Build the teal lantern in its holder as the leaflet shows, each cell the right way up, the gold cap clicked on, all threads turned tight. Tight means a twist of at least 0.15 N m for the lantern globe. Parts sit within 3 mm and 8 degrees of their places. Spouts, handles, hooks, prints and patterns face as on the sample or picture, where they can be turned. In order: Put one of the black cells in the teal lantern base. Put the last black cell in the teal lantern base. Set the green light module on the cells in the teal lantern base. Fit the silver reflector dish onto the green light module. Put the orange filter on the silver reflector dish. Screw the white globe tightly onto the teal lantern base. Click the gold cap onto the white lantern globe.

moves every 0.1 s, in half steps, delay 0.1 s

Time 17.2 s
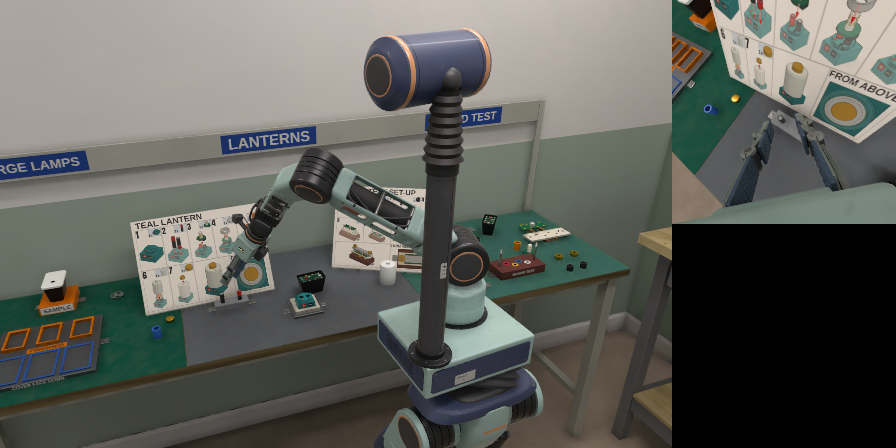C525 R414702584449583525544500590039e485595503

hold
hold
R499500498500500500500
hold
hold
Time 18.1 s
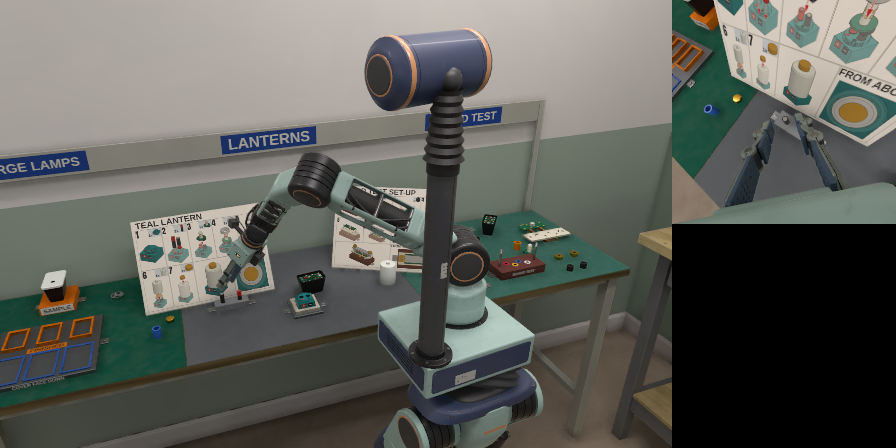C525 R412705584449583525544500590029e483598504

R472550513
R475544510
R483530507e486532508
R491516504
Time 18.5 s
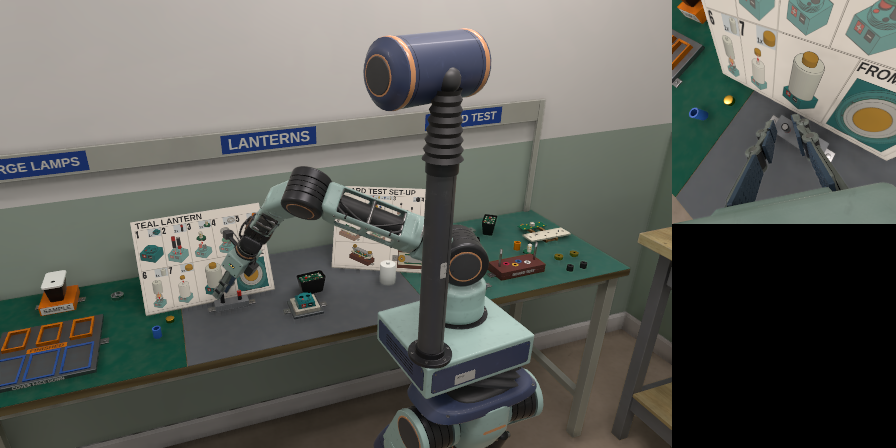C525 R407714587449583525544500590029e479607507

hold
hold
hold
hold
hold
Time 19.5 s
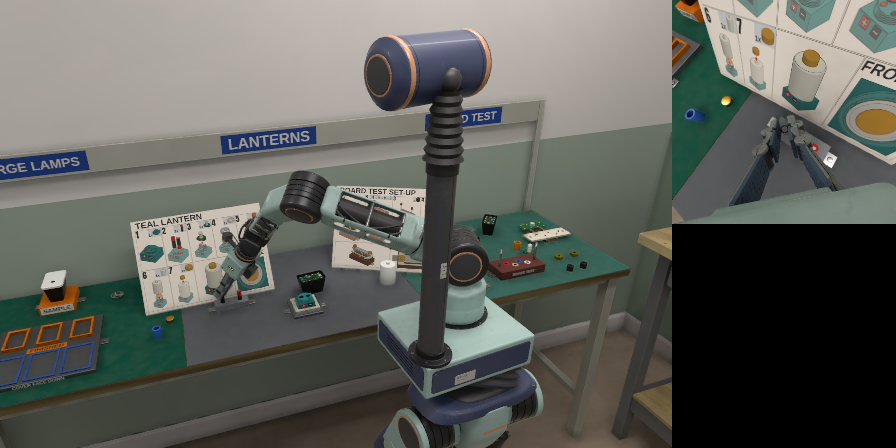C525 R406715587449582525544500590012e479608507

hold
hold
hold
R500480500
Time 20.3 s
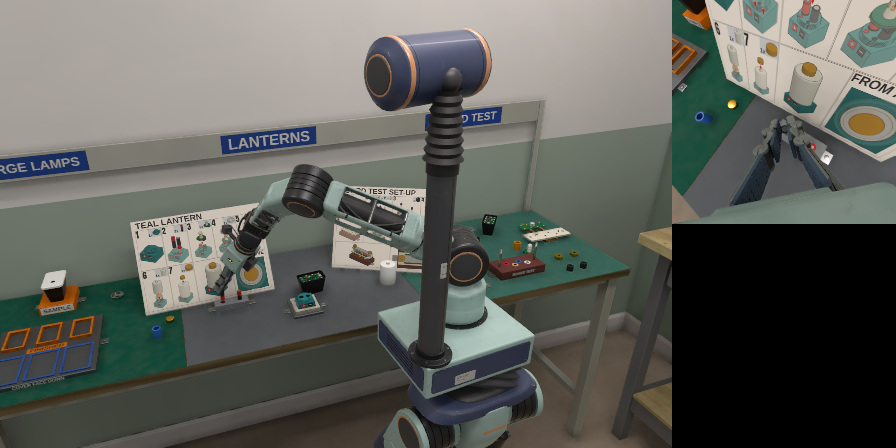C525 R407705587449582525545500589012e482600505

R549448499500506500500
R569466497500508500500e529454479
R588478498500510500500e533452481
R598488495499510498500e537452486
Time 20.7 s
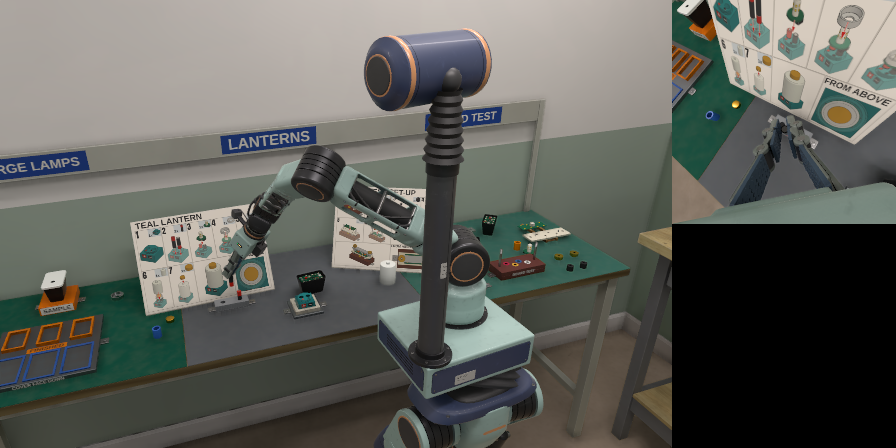C525 R420695586450582528549500587012e489589501

R602492497499510498500e537454490
R602496495499510498500e536458488
R604496496499512498500e535462490
R601496496499512498500
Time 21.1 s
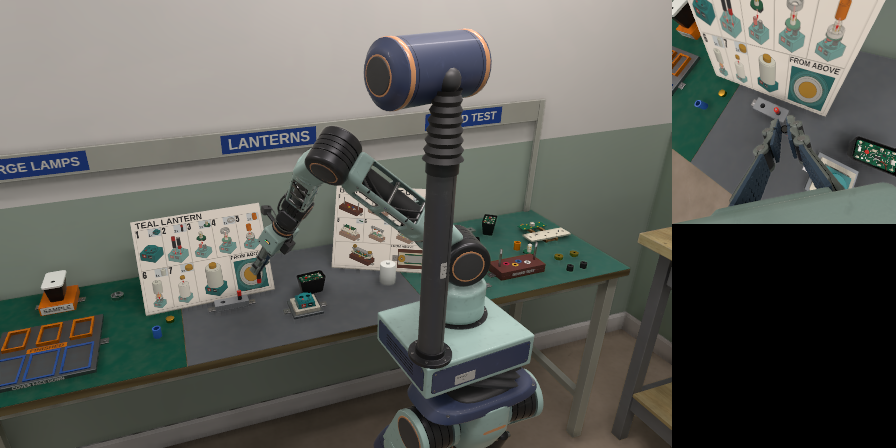C525 R442693585452582532556500583012e497580498

R601496496500512497500
R596502496502512499500
R589510497500510500500e511490495
R568522498499508498500e490508497
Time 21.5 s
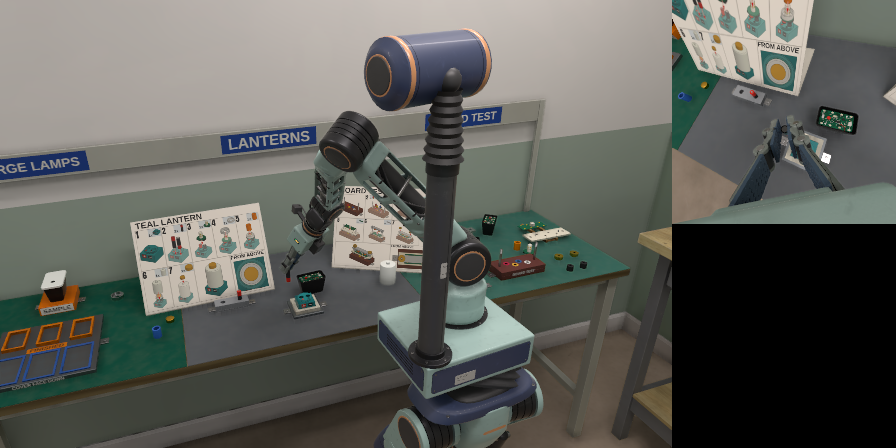C525 R463693585455582536563500578012e503575497

R548532497499506498500
R524536500
R511534502
R501520502
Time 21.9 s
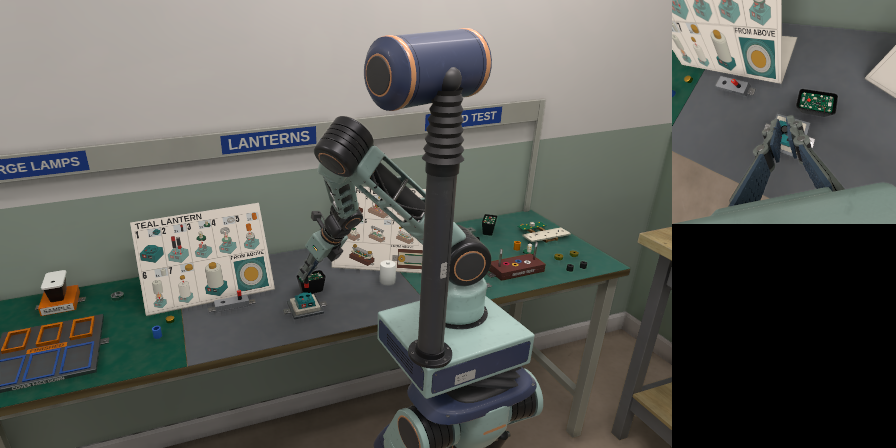C525 R472700584457582537565500576012e497580498

hold
hold
R500500500
hold
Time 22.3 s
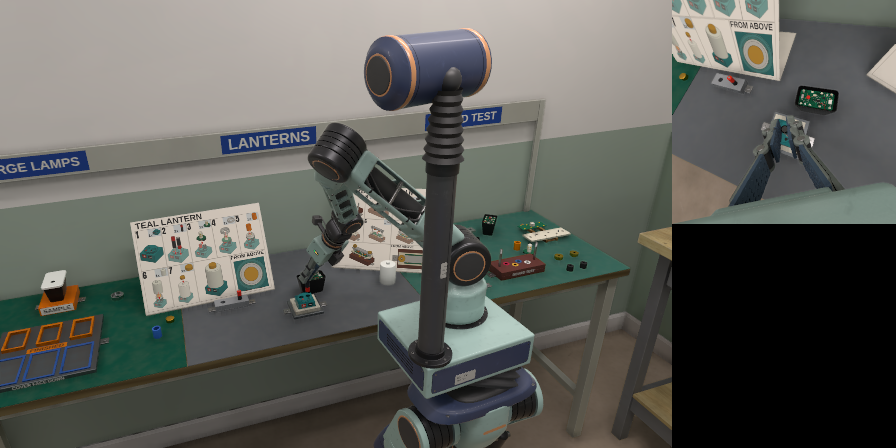C525 R472701585457582537565500576012e496581498

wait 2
R500502500
R499506498
R499510498
R500512500
R500512500
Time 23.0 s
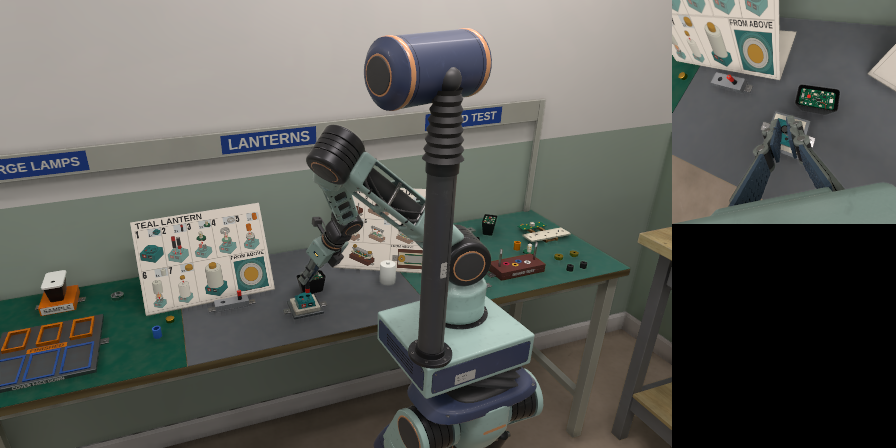C525 R472703584457582537565500576012e495583498

R500510500
R500510500
R500510500
R500510500
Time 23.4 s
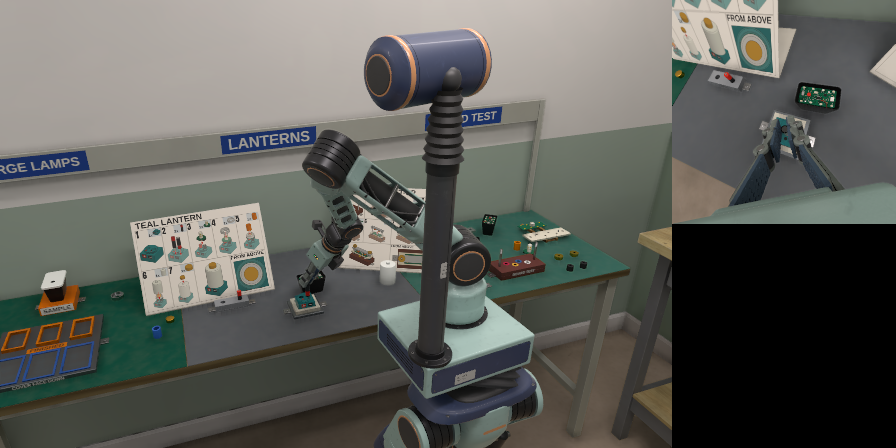C525 R472705584457582537565500576012e493585498

R500510500
R500510500
R500510500
R500510500
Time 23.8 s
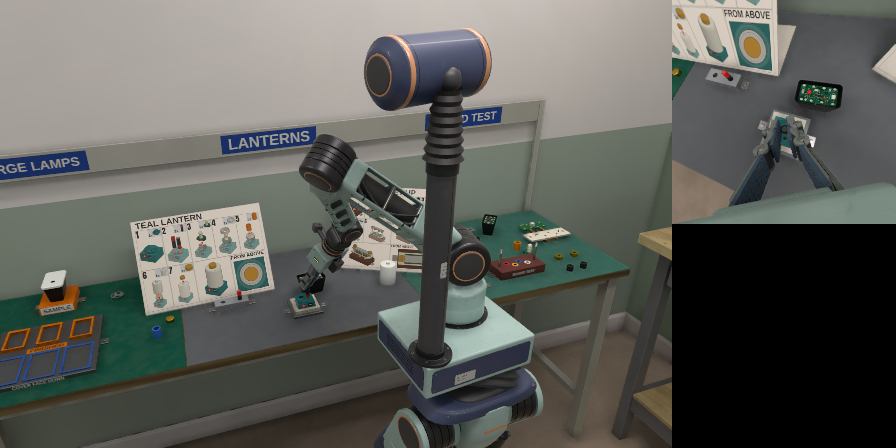C525 R472708584457582537565500576012e491587498

R500510500
R500512500
R500512500
R500510500
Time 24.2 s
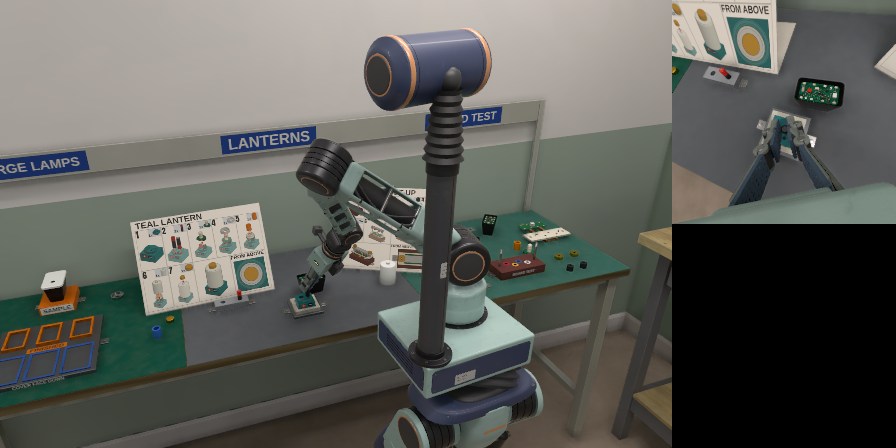C525 R472710584457582537565500576012e489590499

R500510500
R500510500
R500510500
R500510500
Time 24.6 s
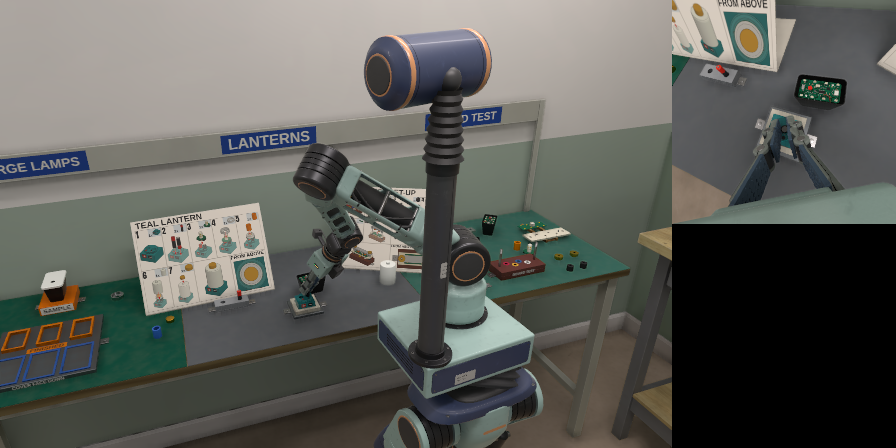C525 R472712584457582537565500576012e487592499

R500510500
R500512500
R500500500
hold
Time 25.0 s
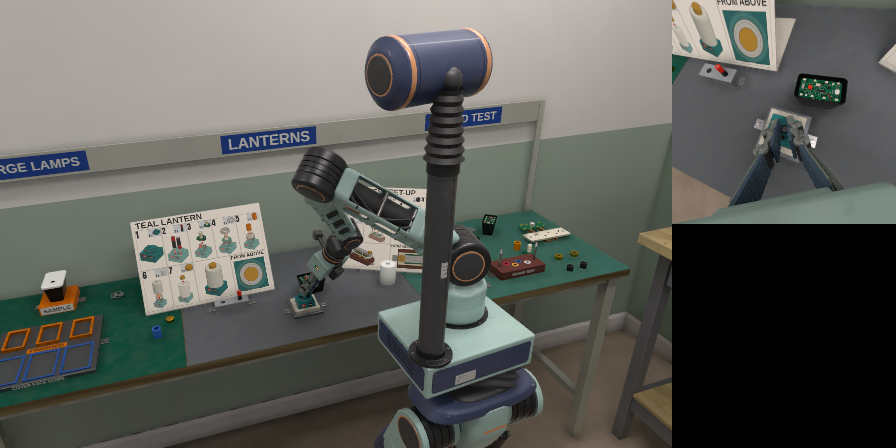C525 R472713584457582537565500576012e487592499

hold
hold
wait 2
R500500500500500500510
hold
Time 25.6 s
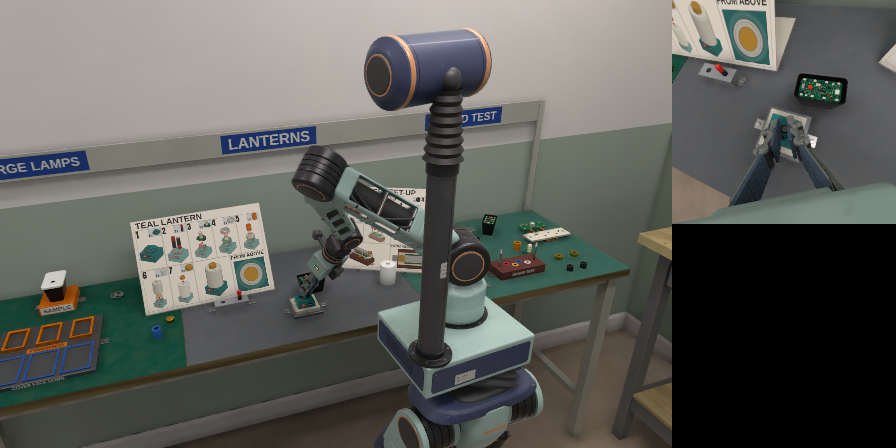C525 R472713584457582537565500576012e487592499

hold
hold
hold
hold
R500480500500500500517
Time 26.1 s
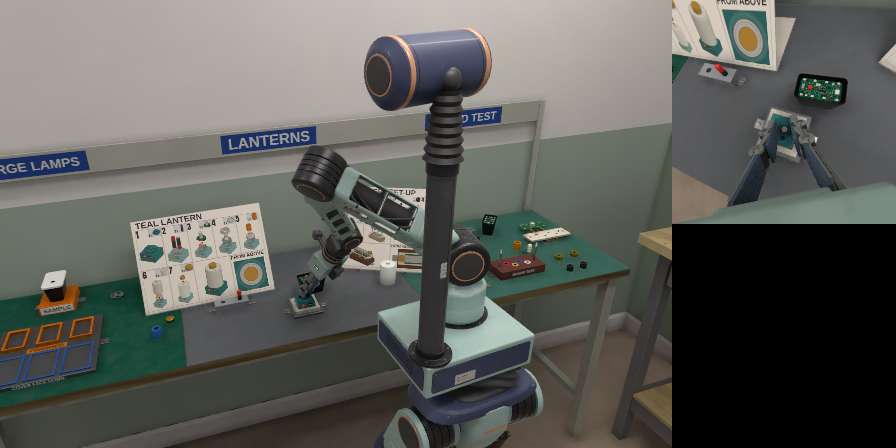C525 R472713585457582537565500576022e487592499

R498458501
R488450501500496500500
R474454502500492500500
R448466503499488498500
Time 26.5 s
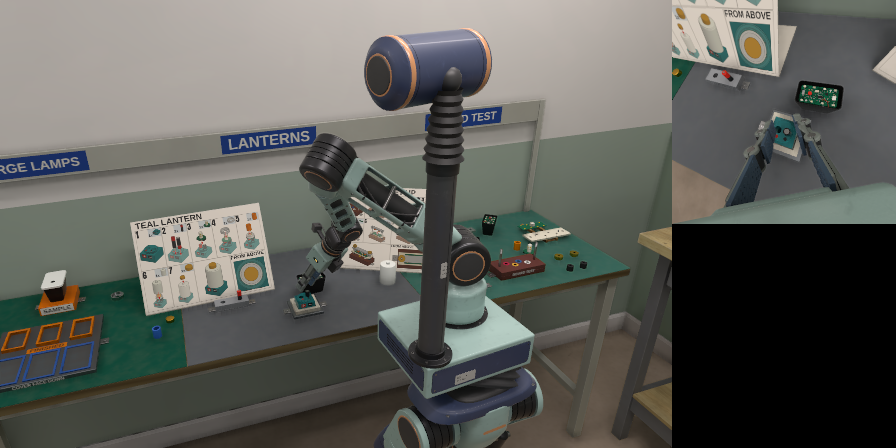C525 R470705585456582536564500577039e495582499

R426476504499484498500e511488509
R408484506499480498500e497504512
R398490505499476498500e486514518
R391490507500476500500e480522520
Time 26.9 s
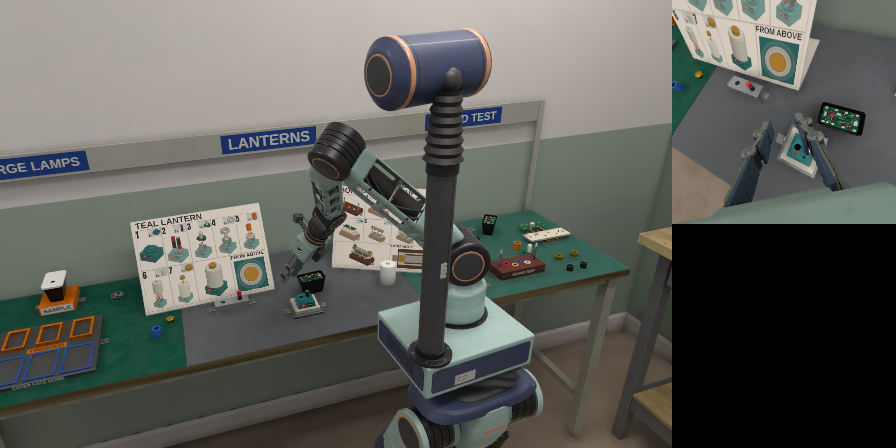C525 R453700586453583530553500585039e495582502

R394494508500478500500e475528520
R408506506500480500500e471536521
R424518508500486500500e470542520
R449526508498492501500
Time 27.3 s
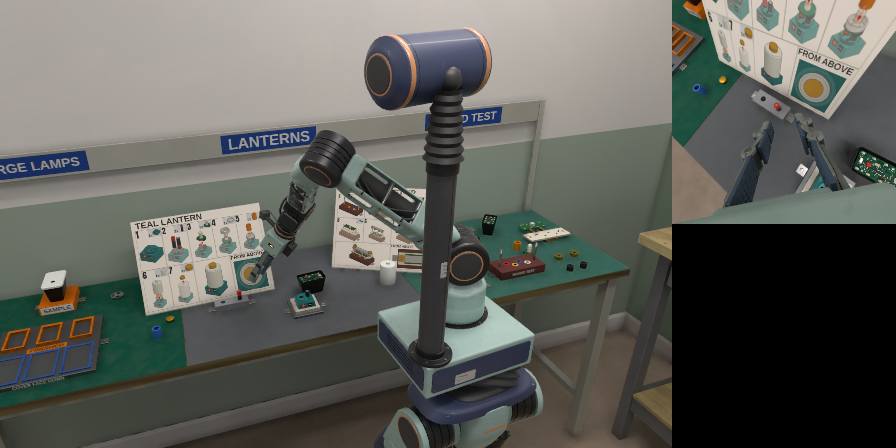C525 R432700587450584522539500592039e489590506

R468528506
R488516504501498502500
hold
R502500499
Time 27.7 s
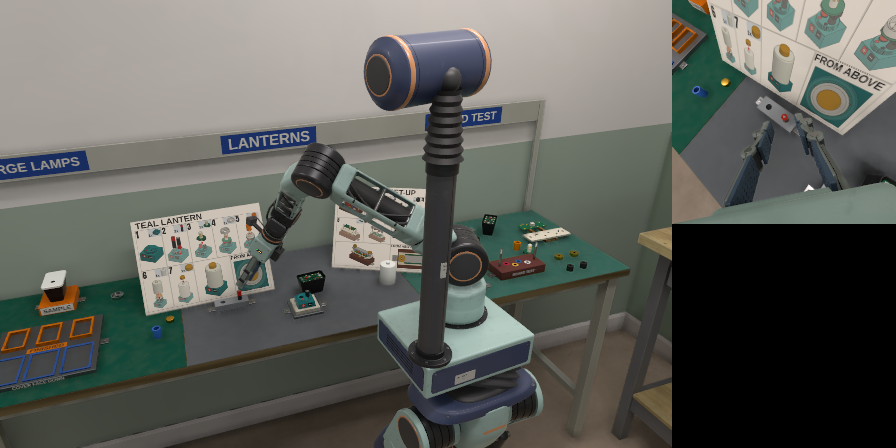C525 R426704588449584520536500593039e486594508

hold
hold
hold
R491510504500500500491
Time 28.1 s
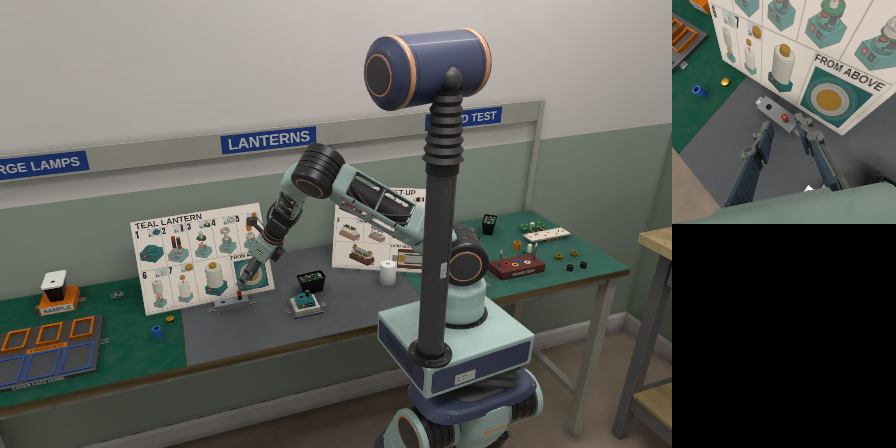C525 R426704588449584520536500593039e486594508

R480522507
R473536510
R471542511
R477538509
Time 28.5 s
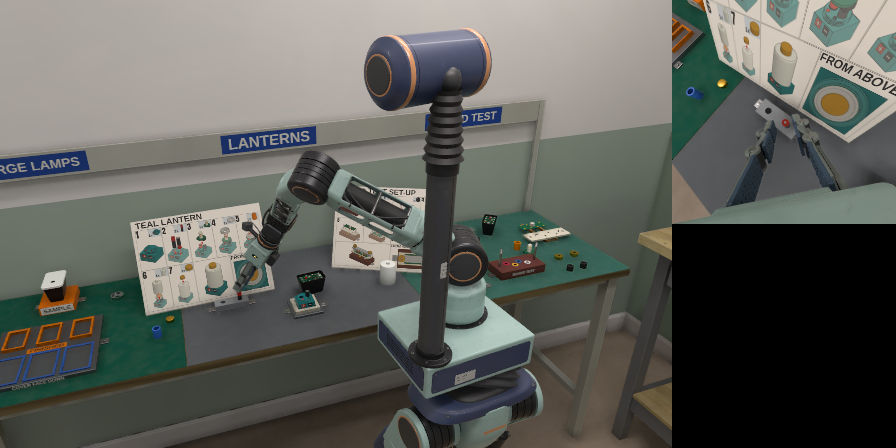C525 R421711590449584520536500593030e483600511

R485526506
R492512503
hold
hold
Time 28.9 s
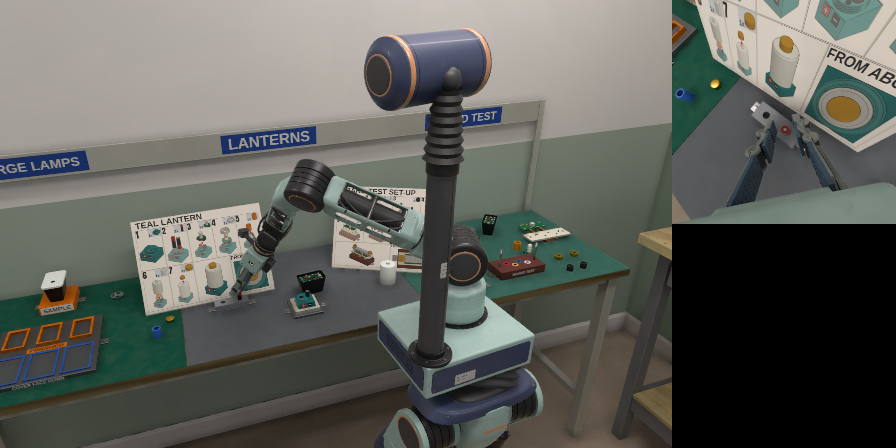C525 R419715591449584520536500593030e481603513

hold
hold
R500500500500500500470
hold
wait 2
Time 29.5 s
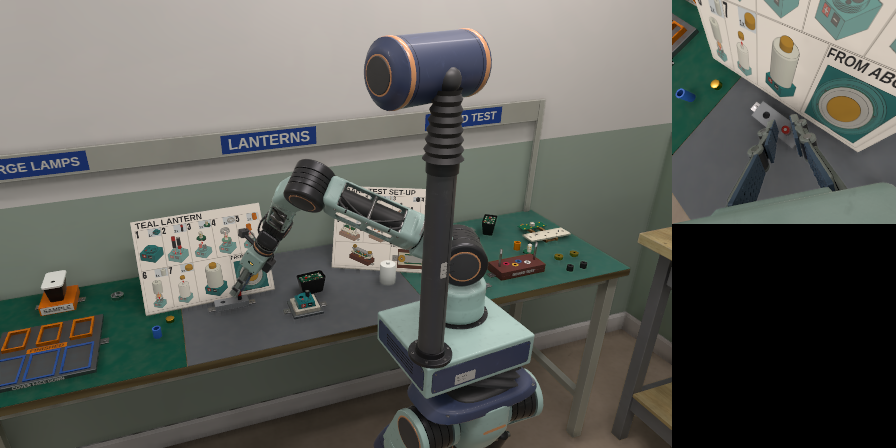C525 R419715591449584520536500593013e481603512

hold
hold
hold
hold
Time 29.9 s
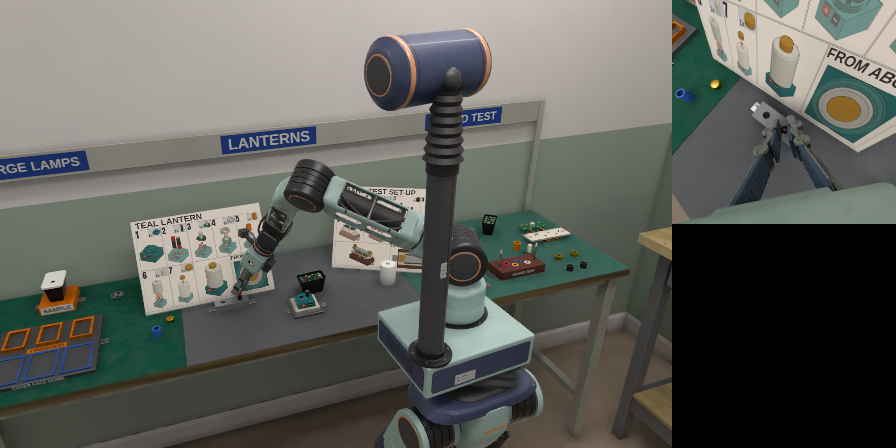C525 R419715591449584520536500593012e481603512

R500480500
R503460500500498500500
R509448499e513470488
R518448497500496500500e516468488
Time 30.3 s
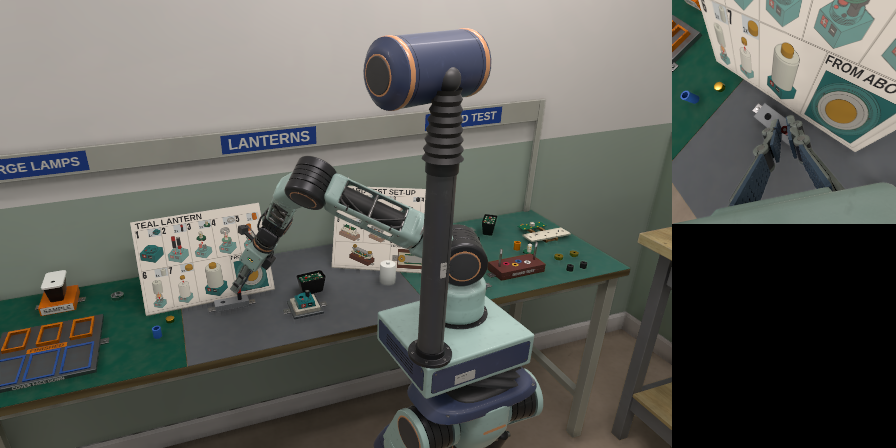C525 R419709591449584520536500593012e483599511

R536454491500492500500
R556460492500490500500
R576466489500488500500
R589474487499488498500
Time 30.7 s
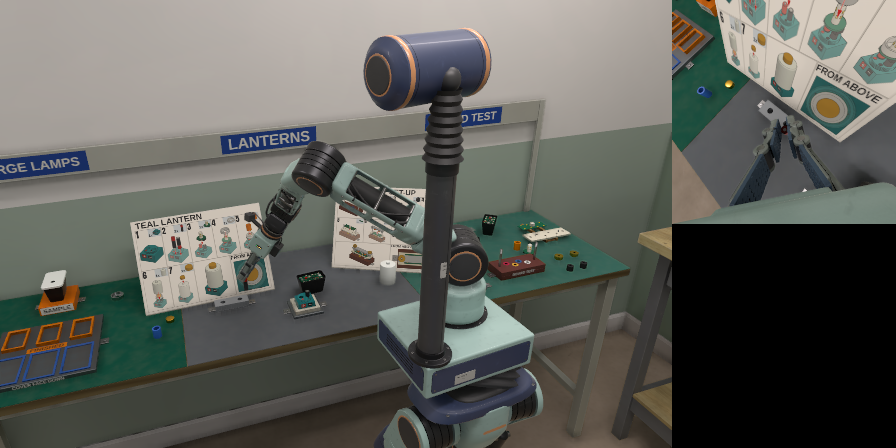C525 R428700589448583517530499595012e490589510

R597478484499486498500e539454506
R599478483497486500500e538458507
R595480485499486498500
R591482486499488498500
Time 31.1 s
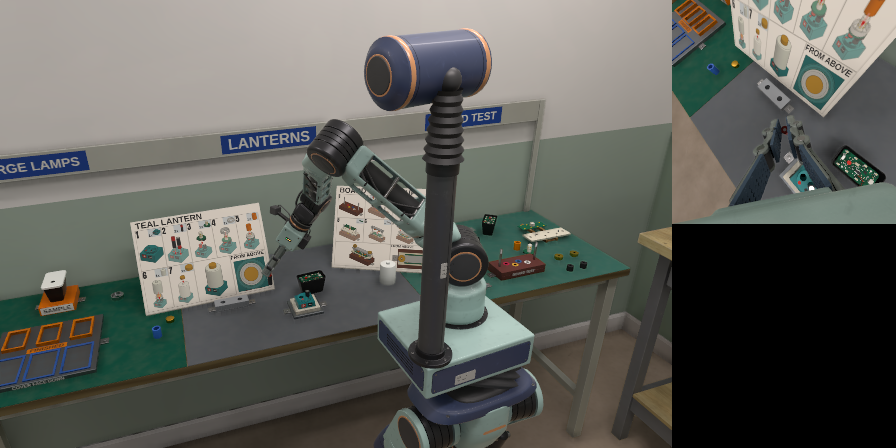C525 R449694586446583512521500598012e499579511

R578494488499492498500
R562508490499494498500
R541526495
R525538497e480522517
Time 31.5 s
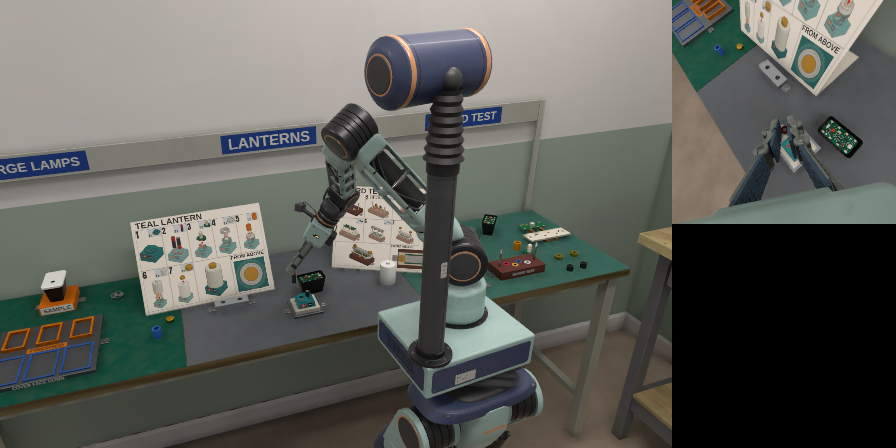C525 R465694583446584508515500599012e503575515

R512540499499498498500
R502534499
R500520500
hold
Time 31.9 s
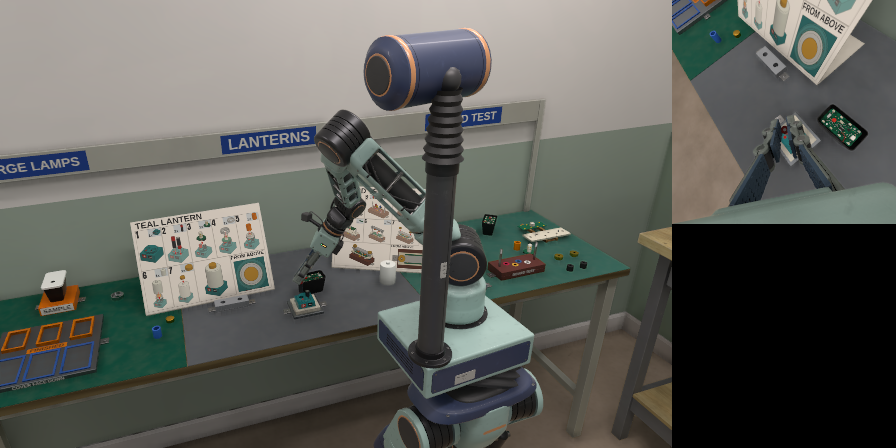C525 R467702583446584507514501599012e498580518

hold
hold
hold
R498502501
R498506501
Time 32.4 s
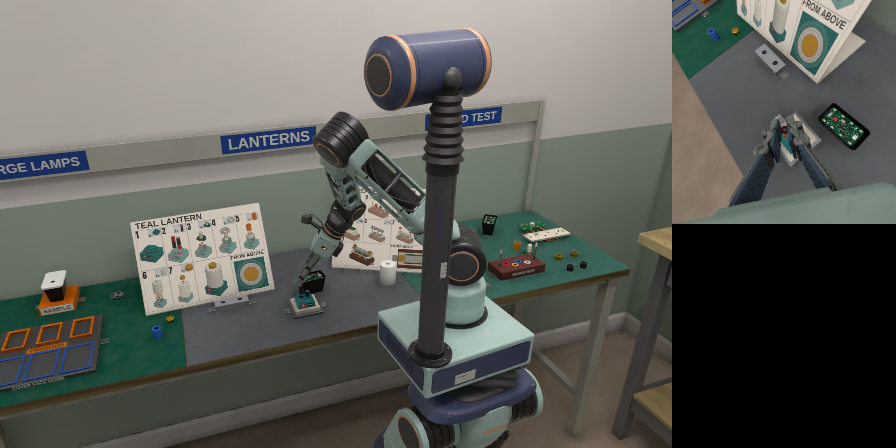C525 R467702583446584507514500599012e498580518

R498510501
R500512500
R502512499
R502512499
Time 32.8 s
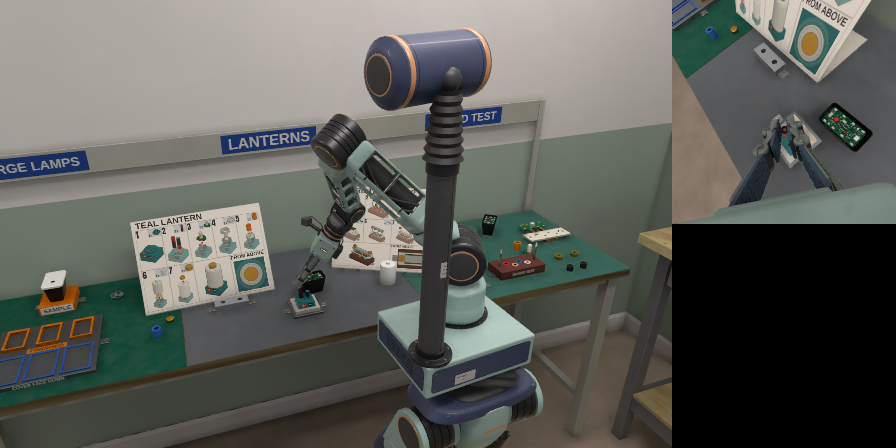C525 R467705583446584507514500599012e497582519

R500510500
R500510500
R500510500
R500510500
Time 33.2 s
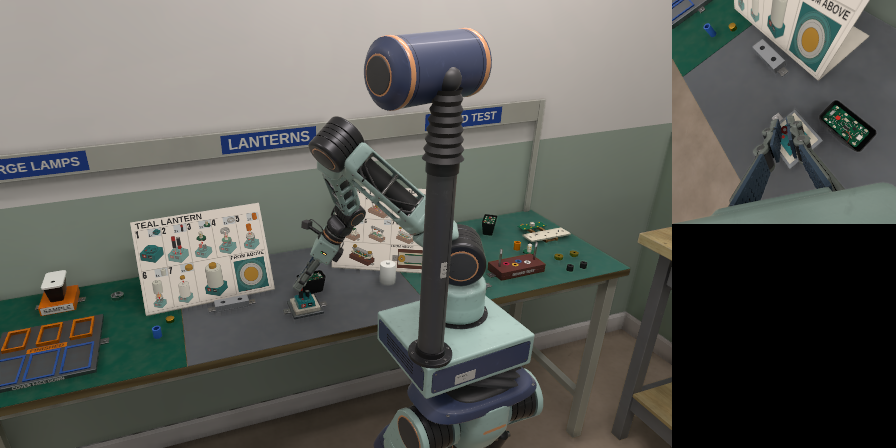C525 R467707583446584507514500599012e496583520

R500510500
R500510500
R500510500
R500512500
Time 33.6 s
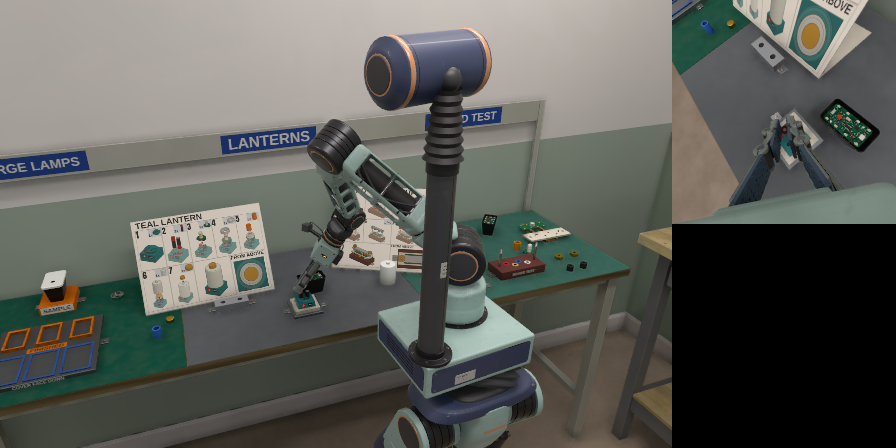C525 R467709583446584507514500599012e495585521

R500512500
R500510500
R500510500
R500510500
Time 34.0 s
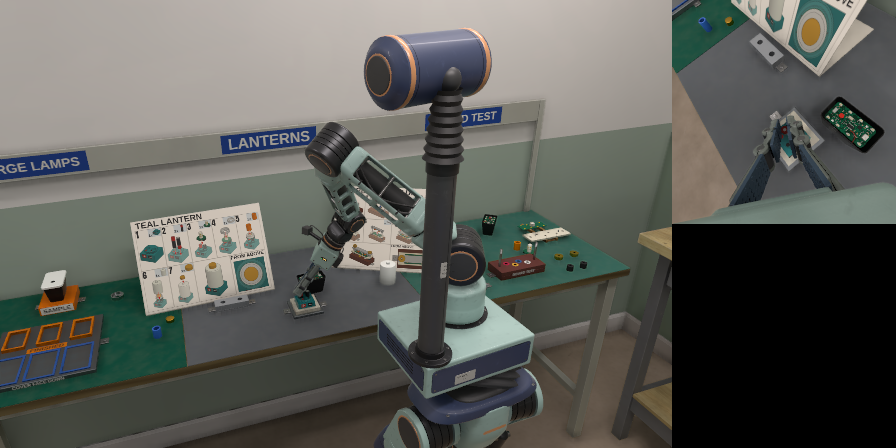C525 R467712583446584507514500599012e494587522

R500510500e489512498
R500510500e490512497
R502512499
R500500500
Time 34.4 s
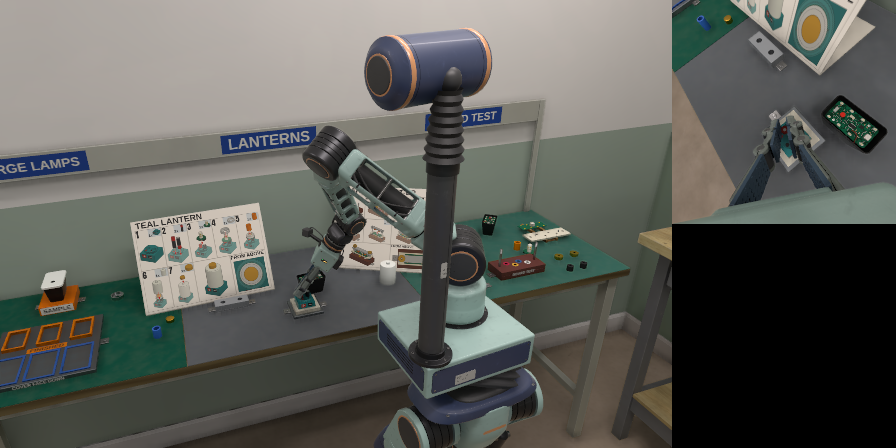C525 R467713583446584507514500599012e492588522

hold
hold
hold
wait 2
R500500500500500500510
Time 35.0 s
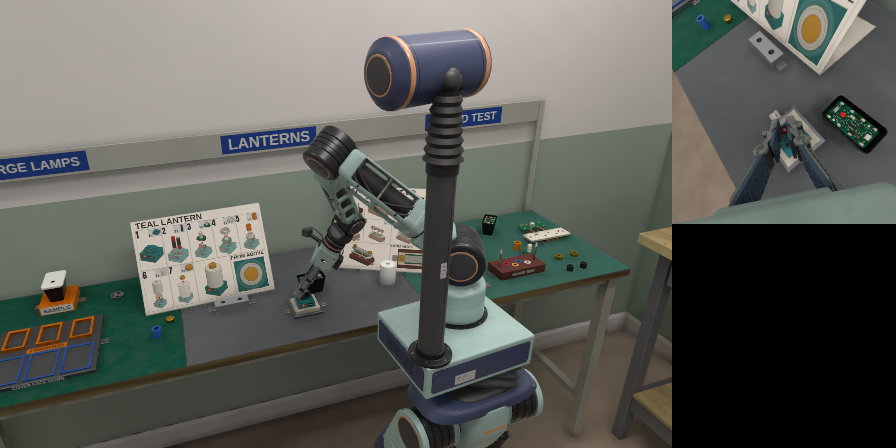C525 R467713583446584507514500599012e493588521

hold
hold
hold
hold
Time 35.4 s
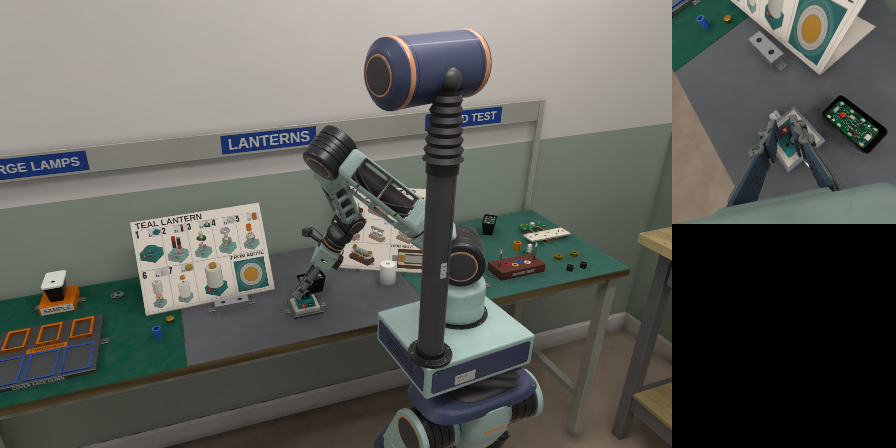C525 R467713583446584507514500599022e493588521

hold
R502478499501502502519
R506458501
R521450512500506500500
R540458525499510498500
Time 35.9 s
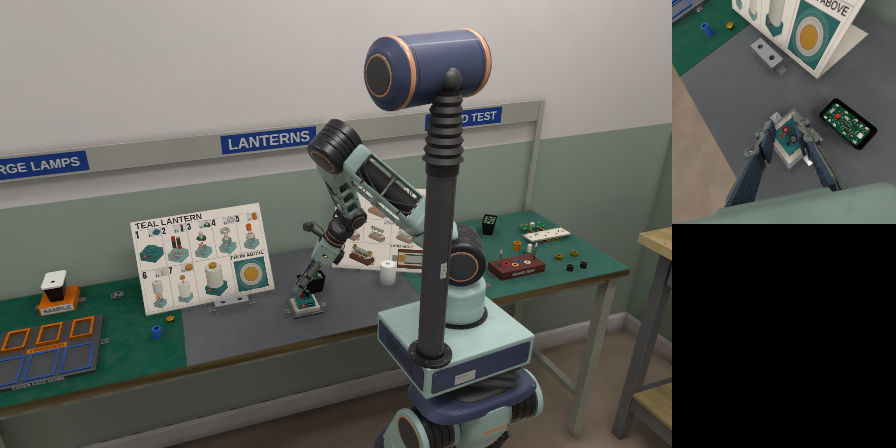C525 R469706584446584509516500599041e497582520

R569468541499516498500e523478515
R594476555500522500500e520488530
R608486563500526500500e519494543
R614494565499530498500e519500550
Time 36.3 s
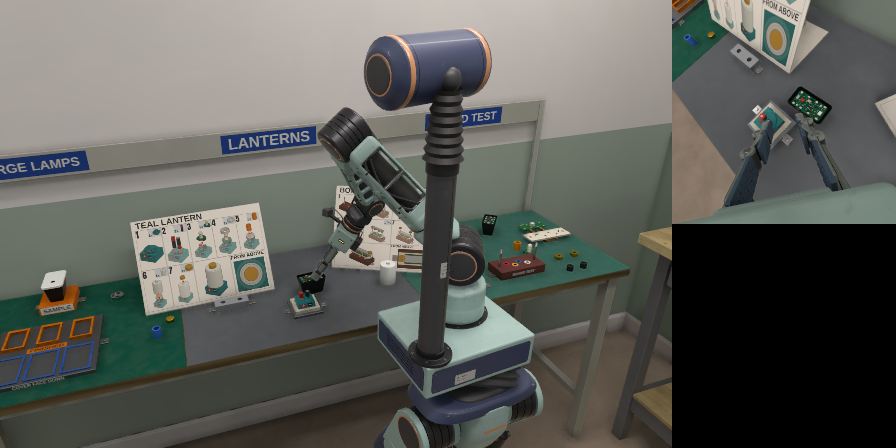C525 R487700595448584517531500595041e502579525

R620496563499532498500e519502553
R621496558500532497500e521504552
R622496552500532497500e522504551
R623496549499534498500e525506551
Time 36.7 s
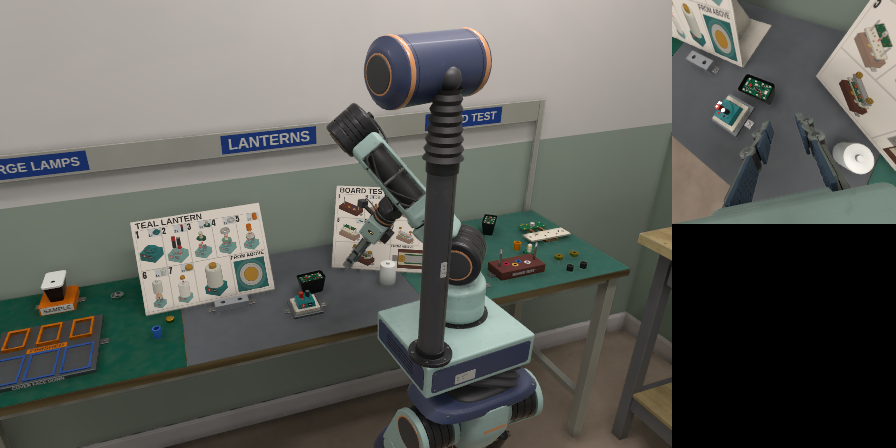C525 R513699608455585528553500585041e507580537

R626498544498536497500e528508552
R628496543498536497500e529510550
R627496538499536498500e529512550
R629496537500536497500e533514552
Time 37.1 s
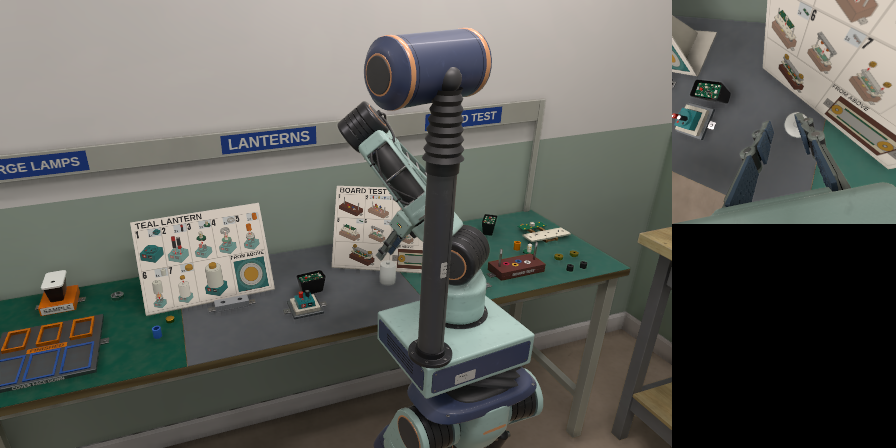C525 R541698617464585537573501568041e514582549

R630496536500538497500e536514553
R629496535498536497500e538516552
R629496535498536497500e542518551
R630496532499536498500e545520551
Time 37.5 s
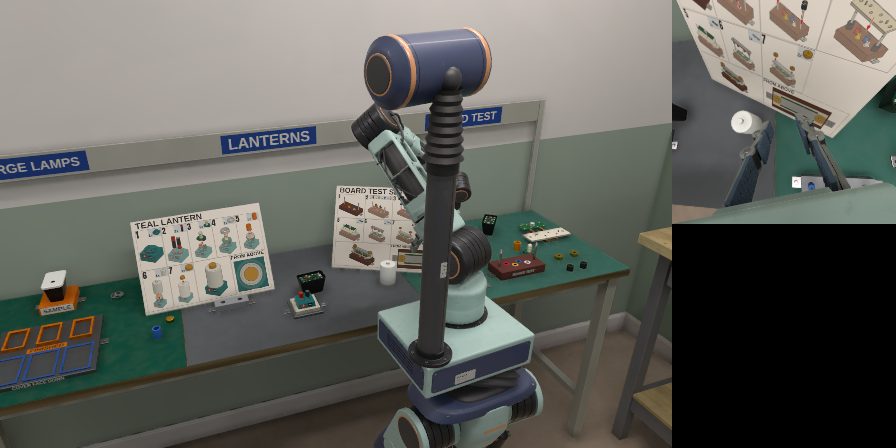C525 R569697625477586544589501546041e523585561

R630496529499534498500e549524551
R629496527499532498500e551526547
R630494529499532498500e555526544
R633494529499532498500e560528545
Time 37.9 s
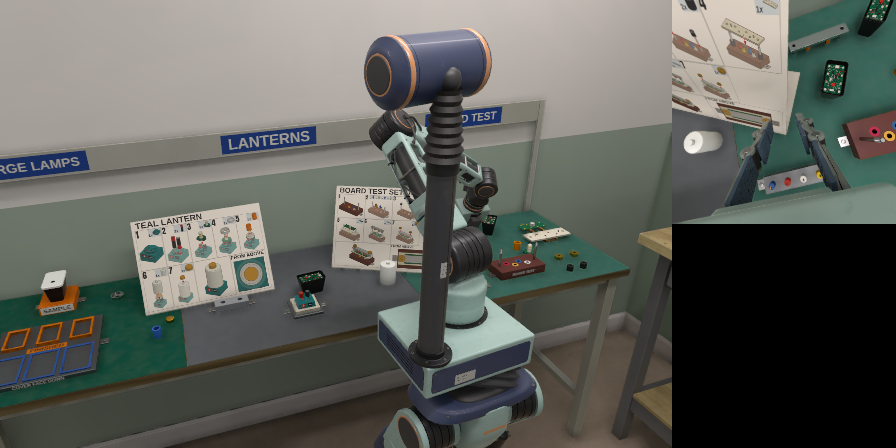C525 R598696631488587548597501522041e535591572

R628496530499530498500e561530542
R627496528499530498500e564534540
R630496529500528497500e570536535
R630498529500526497500e575538532
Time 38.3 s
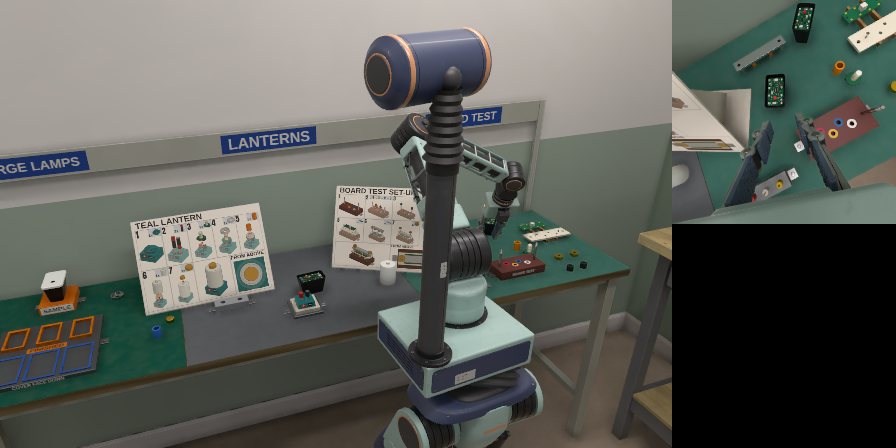C525 R626696637499588548600501501041e550598581

R630504532499524498500e581544530
R625510532499522498500e586550526
R608518530502516499500e576548519
R589520527502512499500
